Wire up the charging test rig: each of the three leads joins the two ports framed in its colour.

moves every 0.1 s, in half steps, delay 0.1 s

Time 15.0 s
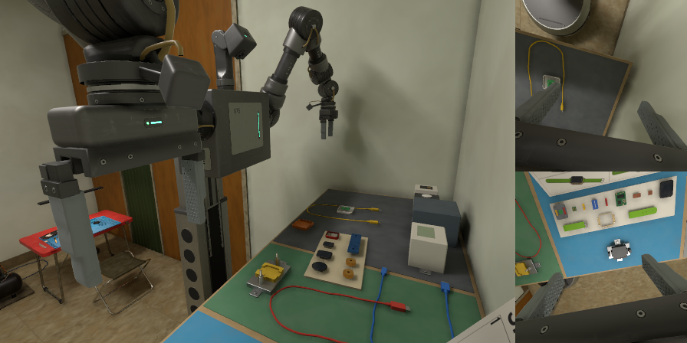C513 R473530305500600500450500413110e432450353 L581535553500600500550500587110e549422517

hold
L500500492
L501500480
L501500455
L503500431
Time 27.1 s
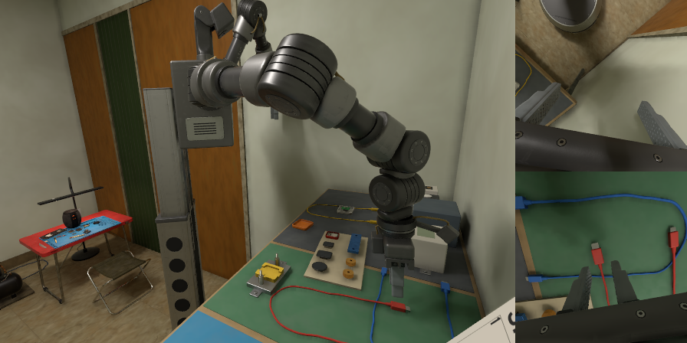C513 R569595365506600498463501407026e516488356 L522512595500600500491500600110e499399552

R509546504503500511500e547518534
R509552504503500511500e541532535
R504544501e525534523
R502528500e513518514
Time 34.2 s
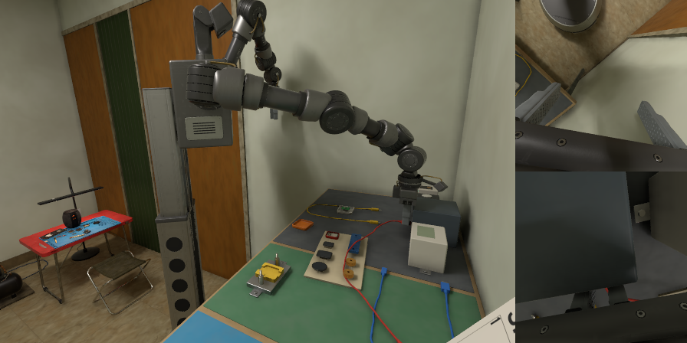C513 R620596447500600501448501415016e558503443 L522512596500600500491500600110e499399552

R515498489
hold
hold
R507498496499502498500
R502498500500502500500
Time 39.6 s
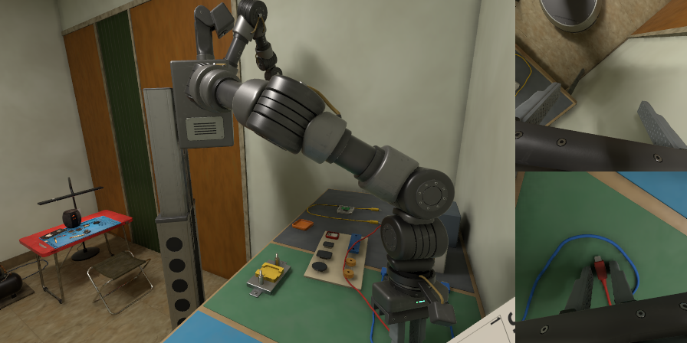C513 R561606340501600493401500483025e510502355 L522512595500600500491500600110e499399552

hold
hold
hold
R500496500
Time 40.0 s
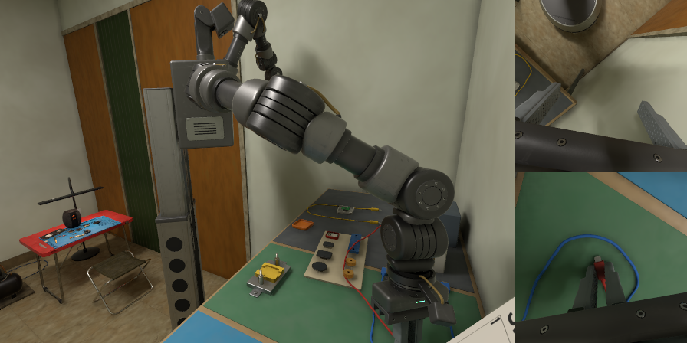C513 R561606340501600494401500483012e510502355 L522512595500600500491500600110e499399552

R500482500
R500466502500496500500
R498442516500478500500
R494424533500456500500
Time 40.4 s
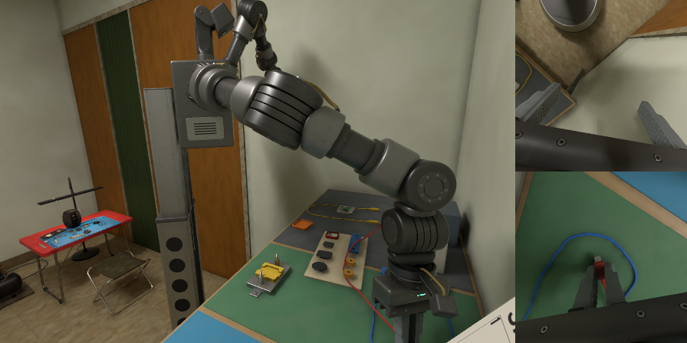C513 R561602340502600494402500481012e509500354 L522512595500600500491500600110e499399552

R488416563500432500500
R484418589500418500500
R483420609500422500500
R481420617500434500500
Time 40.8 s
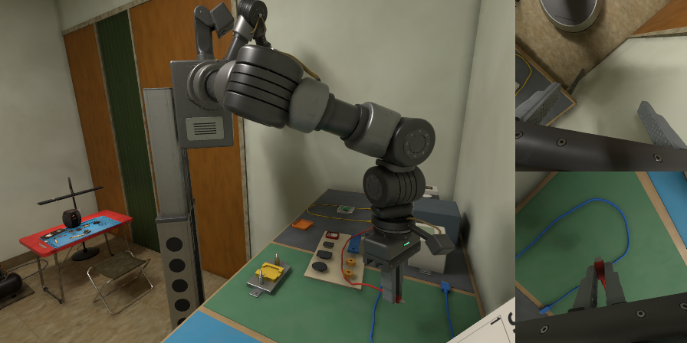C513 R558585354505600494422501437012e502491349 L522512595500600500491500600110e499399552

R486424620501440502500e508472500
R491428619501442502500e528480511
R504434625501442502500e552478521
R517444628501446502500e574466533
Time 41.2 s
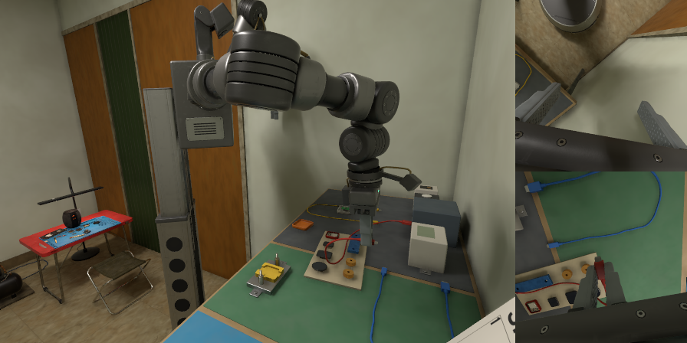C513 R556570378507600497455500411012e502486348 L522512595500600500491500600110e499399552

R538458629500452502500e596450551
R557470626500458500500e609438569
R574488617500468500500e613446584
R584506610500478500500
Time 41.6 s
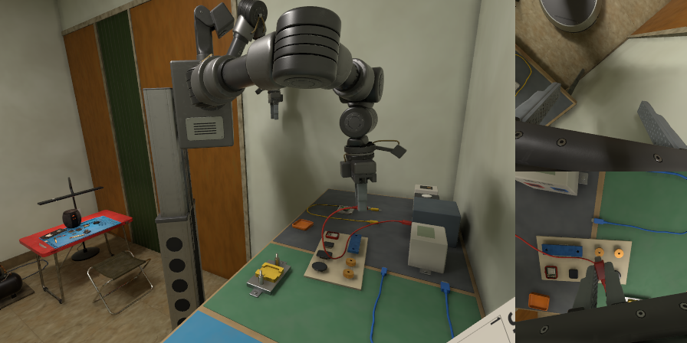C513 R566562406507600499488500401012e525475362 L522512595500600500491500600110e499399552

R588532601500488500500
R585556589
R578582573502506499500
R570602557502518499500
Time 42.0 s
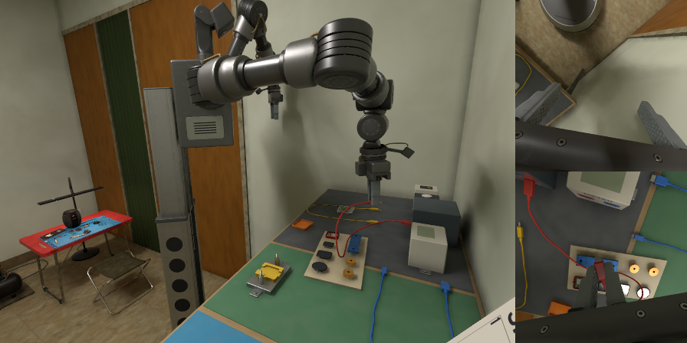C513 R584572425507600499493500400012e544479382 L522512595500600500491500600110e499398553

R562606532500542498500
R559596513500562498500
R554582491500566498500
R548566475500556498500
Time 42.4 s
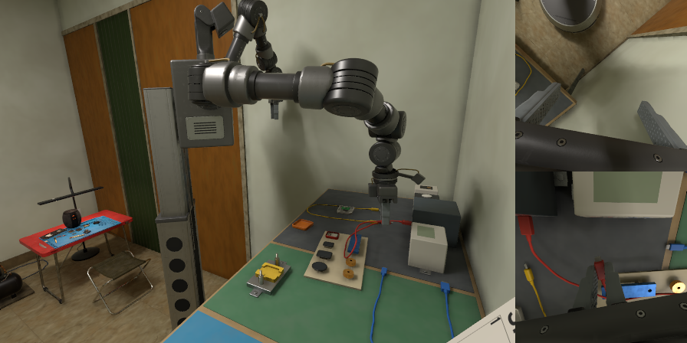C513 R595589429506600498464500407012e550490393 L522512595500600500491500600110e499398553

R540540471500532498500e506544524
R531520477e502528515
R516506485500500500500
hold
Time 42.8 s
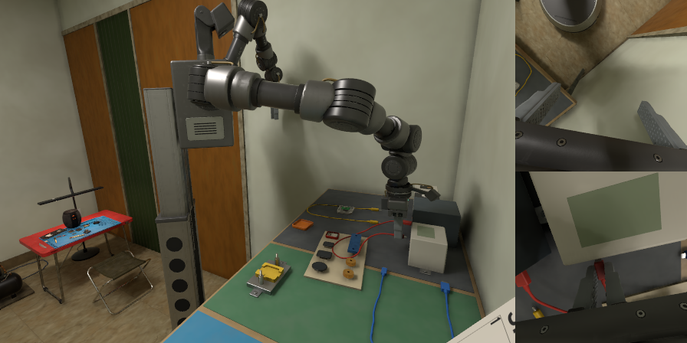C513 R602597424506600497447501415012e551499399 L522512595500600500491500600110e499399552

hold
hold
hold
R503502497
R506502493
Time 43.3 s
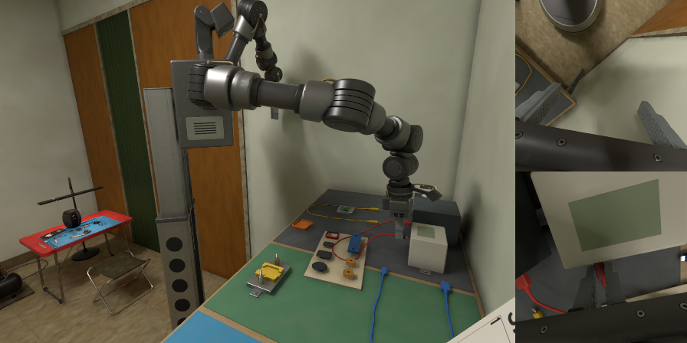C513 R602597424506600497447500415012e551499400 L522512595500600500491500600110e499399553

R510500494
R510500494
R512500493499500498500
R515500489
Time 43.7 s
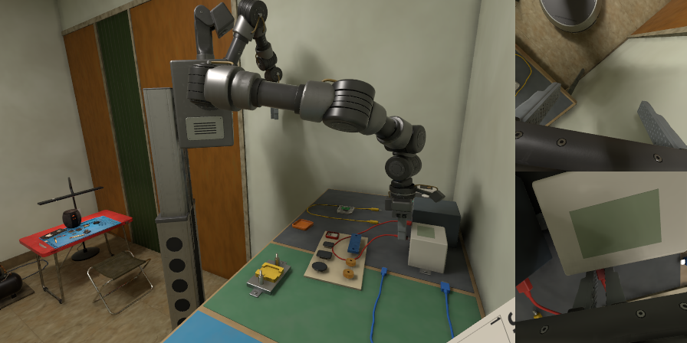C513 R604597423506600497447500415012e552500401 L522512595500600500491500600110e499399553

R520500486497502495500
R522500485
hold
R517500488497500495500
